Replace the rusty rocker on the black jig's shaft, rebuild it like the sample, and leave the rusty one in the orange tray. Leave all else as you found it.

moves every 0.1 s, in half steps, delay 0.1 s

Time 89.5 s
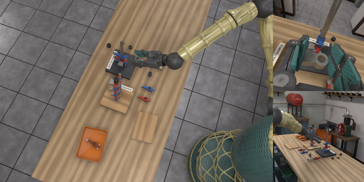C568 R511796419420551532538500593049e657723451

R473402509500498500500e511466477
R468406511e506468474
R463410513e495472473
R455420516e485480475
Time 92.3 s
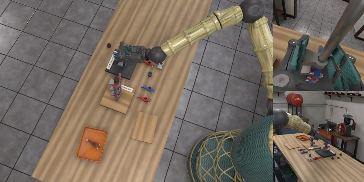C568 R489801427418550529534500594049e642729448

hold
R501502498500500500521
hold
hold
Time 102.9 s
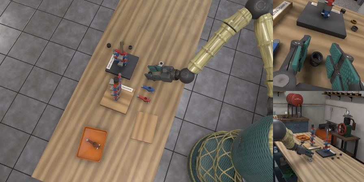C568 R533831414419550531535500594040e658740463

hold
R500496500
R496478500e508494502
R492456503e515482496
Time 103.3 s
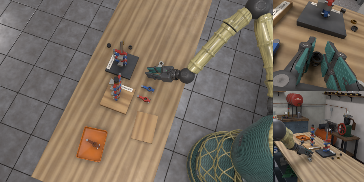C568 R533831414419550530535500594023e659740463

R481430506e518464486
R469412509e518452477
R461404512e515448474
R460404514e513450473
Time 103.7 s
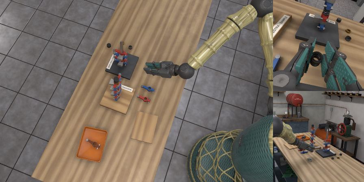C568 R529817415419550530535500594023e662733460

R459406516e510452471
R456406517e506456470
R454408517e502460470
R452408517e496462467
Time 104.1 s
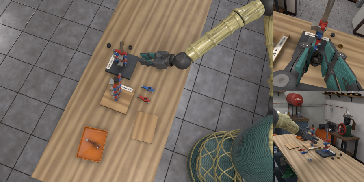C568 R519796419419551530535500594023e665722454

R448410519e490464466
R443414521e483470467
R438420523e476476468
R435426524e468484469
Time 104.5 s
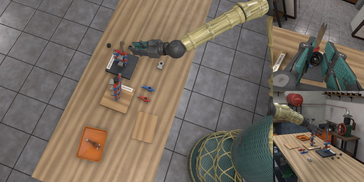C568 R508776423419551530535500594023e663714447

R435436524e464490473
R440450522e461498479
R457478515e469504487
R478506509e479508497
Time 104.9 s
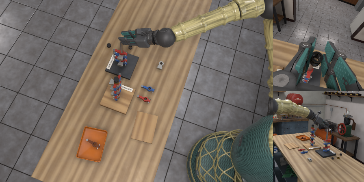C568 R493762428419551530535500594023e655712440

R491512505
R497504501502500501500
hold
hold
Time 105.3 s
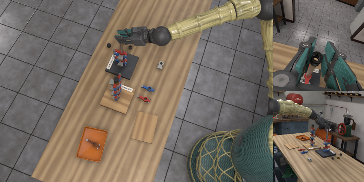C568 R490763430419550530535500594023e652713440

R503510499497500496500
R504520500494500495500
R503530499495500496500
R501540498
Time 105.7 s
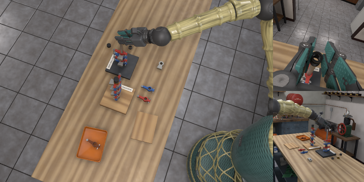C568 R490765429420553529535501594023e652713440

R498560499e488520512
R502580496e482530518
R501586498e482530518
R502582496498500499500e481530515
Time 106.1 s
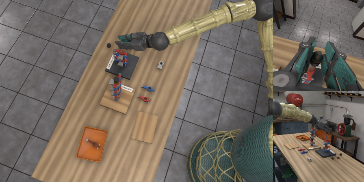C568 R490778430421553530535501594023e649717442

R502560496e488524512
R504538497e492516507
R504514497
R502504496
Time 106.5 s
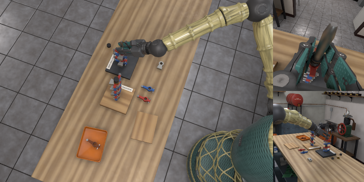C568 R490792430421553529535501593023e646722445

hold
hold
R504500497500500500521
hold
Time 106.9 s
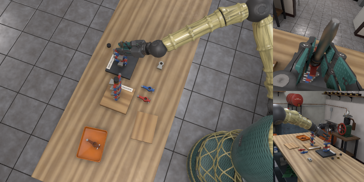C568 R490792430421553529536501593023e646723445

hold
R500498500
R503498499
R519492489
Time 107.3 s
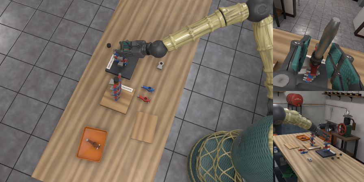C568 R491792429420553529535501593044e646723445

R540486477
R563492462e544488515
R580508446e548494521
R583526440500500500500e540496518
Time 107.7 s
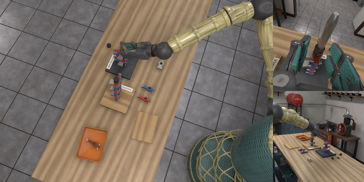C568 R499791425420553530535501593044e652720447

R580536437502500501503e529500514
R575546434502500501500e516506512
R571552432501500503500e504510511
R562560432e487514505
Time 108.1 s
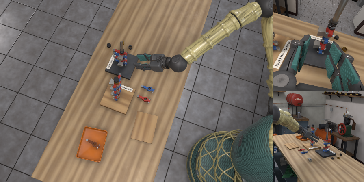C568 R517798411420552530535501593044e659721450

R551566432e471516499
R541576431500500500500e451522492
R529578436502500501500e439526488
R517568452e445526489
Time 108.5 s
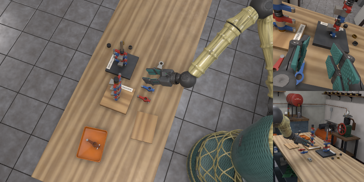C568 R529813397419551531536501593047e653724451

R509550473e461522494
R504526487
hold
hold
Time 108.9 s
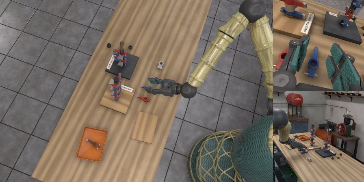C568 R532824390419550531536500593047e644729449

hold
R501516503
R500530504
R498532504
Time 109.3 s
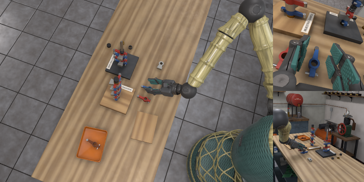C568 R532825390419550531536500593047e643730449

R500524500
R501514498
hold
hold
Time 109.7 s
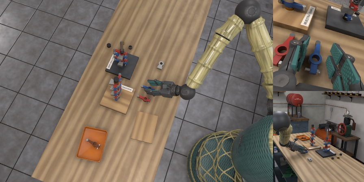C568 R532831390419550531536500593047e640733449

hold
R501498498500500500460
R501500498500500500460
R500500500500500500460
R500500500500500500465
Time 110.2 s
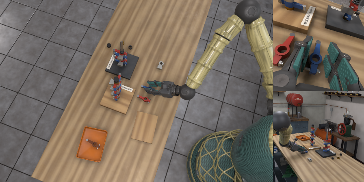C568 R532831390419550531536500593026e640733449

hold
hold
R498488499e507498504
R496468503e519488503
R491444509e531470500
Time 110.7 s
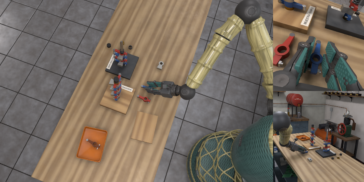C568 R532830390419550531536500593026e641733450

R483420516e542458496
R473406523e547454494
R472404526e546456492
R471406528e543460490
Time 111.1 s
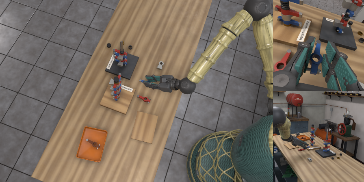C568 R528814394419550531536500593026e649725449

R470404530e539462488
R468404529e535466488
R468406529e531468486
R466410533e525472485
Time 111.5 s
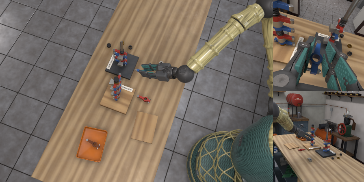C568 R521793400419551531536500593026e658716446

R463410535502500501500e520476486
R458414540e511480486
R454420544e503486488
R446430551e493492492
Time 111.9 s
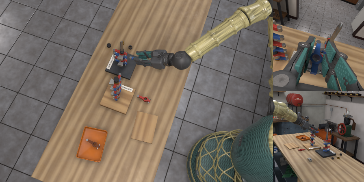C568 R513774408419551531535500594026e662711443

R440448560e478502494
R433470563e469512496
R433486565e461520499
R444500555e463522502
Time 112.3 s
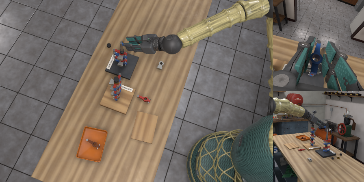C568 R499762421419551530535500594026e658711441

R464510538
R482512518
R494506504
hold
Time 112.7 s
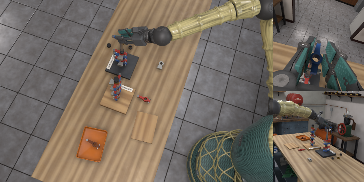C568 R490763430419550530535500594026e652714442

hold
hold
R501510498500502500500
R502520496500504500500
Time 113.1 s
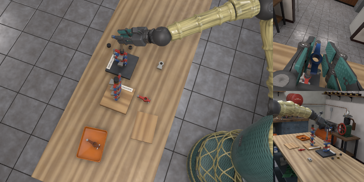C568 R490763430419550531536500593026e652714442

R501528498
R501534498
R501548498e489520513
R498560499e486526515
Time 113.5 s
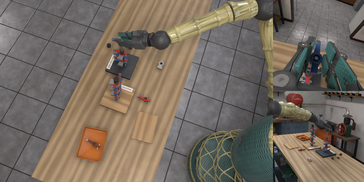C568 R491770429420550532537500593026e651715442

R498566499e485526513
R499560497e487524514
R500546500
R500530500
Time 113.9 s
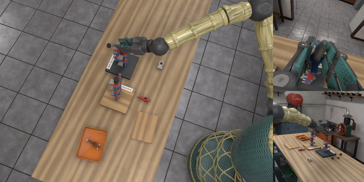C568 R490784430420550532537500593026e648721445

hold
R499504497
hold
hold
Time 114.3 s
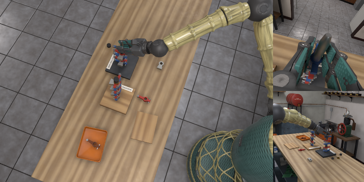C568 R490786430420550532537500593026e647722445

R500504500498500499521
hold
R498502499500500500500
hold
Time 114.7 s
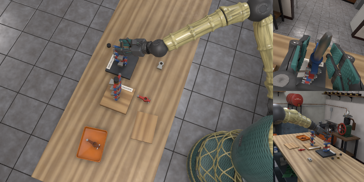C568 R490787430420550532537500593047e647722445

R504496497
R518492491
R537490483e530490508
R559498466e539492515
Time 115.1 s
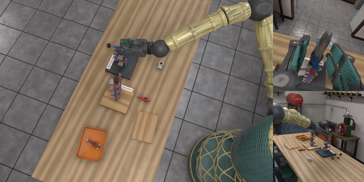C568 R493786428420550532537500593047e648721445

R573514451500500500508e540494518
R574536449e533502518
R572552453501500498516e524510519
R576562468e527518527
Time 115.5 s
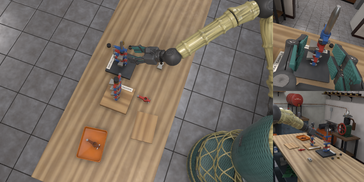C568 R509791419420550532537500593058e656721449

R579562485498500499506e536526535
R582560505e549532542
R584556523e559540547
R582550533
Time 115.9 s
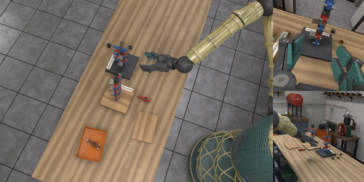C568 R526804417420550532537500593069e664726457

R581550540
R576552541
R568556538
R548552526e541550531
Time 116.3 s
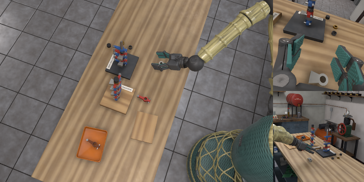C568 R544816426420550532537500593069e680736467

R525542512e515536519
R507526504e501516507
Re497504501
hold
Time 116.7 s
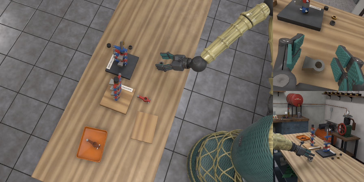C568 R549823429420550532537500593069e686744472

hold
R500516500
R502532501502502501500
R502536501
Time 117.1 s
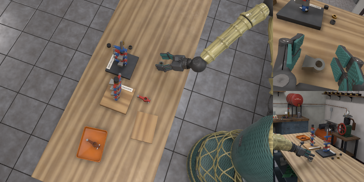C568 R549826429420550532537500593069e685745472

R500528500
R501514498
hold
hold
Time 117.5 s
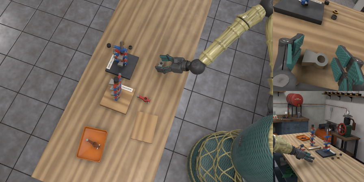C568 R549831429420550533538500592069e682748473

R501500498500500500460
R500500500500500500460
R500498500500500500460
R501498498500500500460
R501500498500500500490
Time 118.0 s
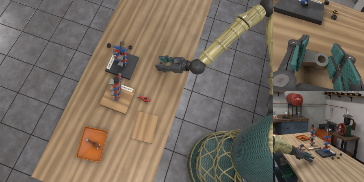C568 R549831429420550533538500592049e683748473

R498500499500500500490
R496488498500500500490
R494470499
R485446499e509474491
R468424498e500458482
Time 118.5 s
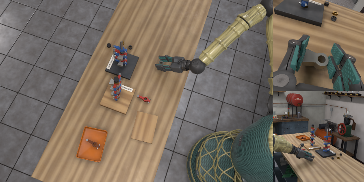C568 R548828429420550533538500592049e683746472

R454414498e491446473
R451414496e484444468
R448412497500498500500e484444465
R445412498e482444464
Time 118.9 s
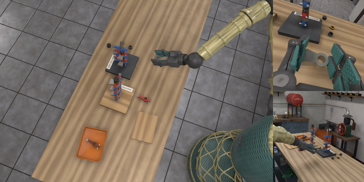C568 R540811429420550533538500592049e681735467

R444414497e476448462
R442416496e475452461
R439418497e470456461
R436420498e467458462
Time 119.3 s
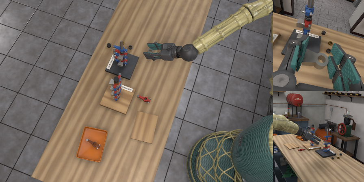C568 R527792429420550532537500593049e677723458

R432424498502498501500e462462459
R430428497e458468459
R426432497e453474459
R421436497e446478460
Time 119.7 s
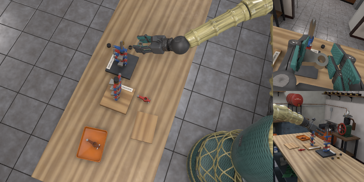C568 R512775428420550532536500593049e668715449

R419446496e443486461
R423454498e442492465
R439474497
R462498499
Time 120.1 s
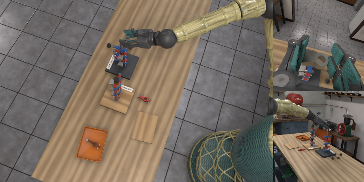C568 R495763427420551531536500593049e655711440

R482512500
hold
R500502500500498500500
hold
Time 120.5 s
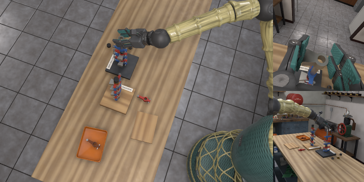C568 R489763427419550532536500593049e650712438

hold
R501510498500498500500
R502522496500494500500
R501532498
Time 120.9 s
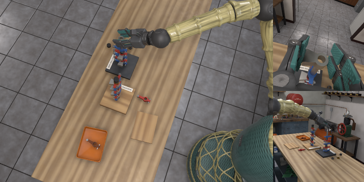C568 R489764427419550530535500594049e651712439

R502542501e496518513
R501556498e489524517
R499564497e486526515
R499556497
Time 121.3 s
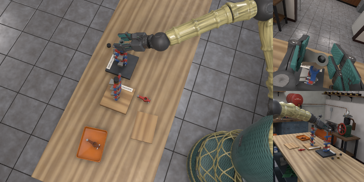C568 R489773427418550529533500594049e649716442

R501538498
R501516498
hold
hold
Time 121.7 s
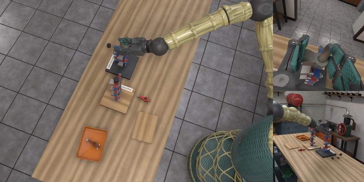C568 R489782427418550529533500594049e647719443

hold
R499500497500500500521
hold
hold
hold
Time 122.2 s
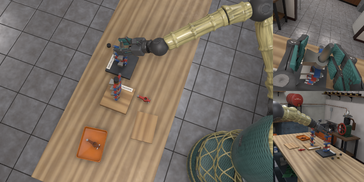C568 R489782427418550529533500594061e647719443

hold
hold
R511500496
R530500488
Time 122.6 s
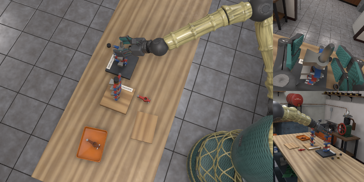C568 R489782427418550529533500594070e647719443

R553512477500500500497e535500519
R573534469500502500500e540508528
R577554462500504500495e533512527
R572562453e521514521
